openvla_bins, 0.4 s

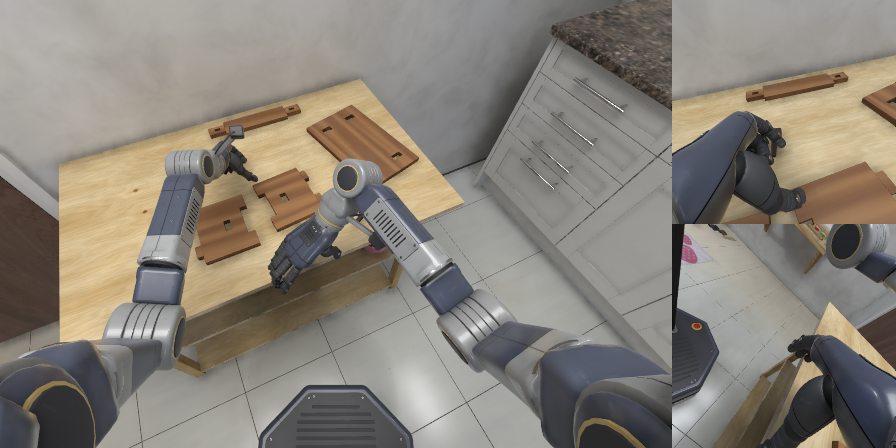R -54 101 686, -4 56 83, -82 46 -35, 96, tips 15 -21 118, 21 115 119, 4 115 120, -13 116 117, -28 113 96. L -227 -144 837, 43 26 86, 50 73 -47, 39, tips 15 -10 125, 15 -83 126, 6 -44 74, -10 -40 66, -22 -39 59. Base. Head 0 57. Camera 689, 0 -54 -84

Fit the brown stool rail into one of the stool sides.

127 128 128 128 128 128 255 128 128 128 128 128 128 128 128 128 128 128 128 128 128 128 127 128 129 128 128 128 102 128 128 128 128 128 128 128 128 128 128 128 128 128 128 128 204 172 118 128 128
